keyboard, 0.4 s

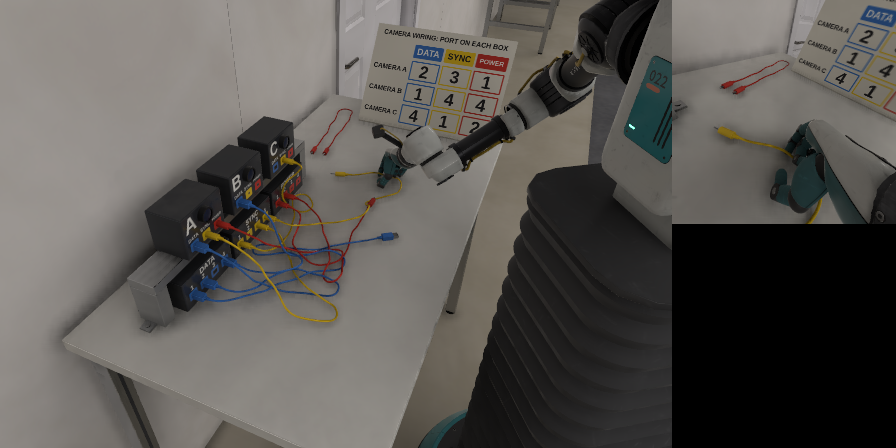R 118 722 1109, -41 91 4, 11 0 99, 12, tips 17 28 107, 17 67 108, 6 44 74, -10 41 64, -21 39 58. Base. Camera 722, 0 62 79, 100 -1 0

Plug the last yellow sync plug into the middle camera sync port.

> a2 r16 w1 x1 ring 0 -1 2
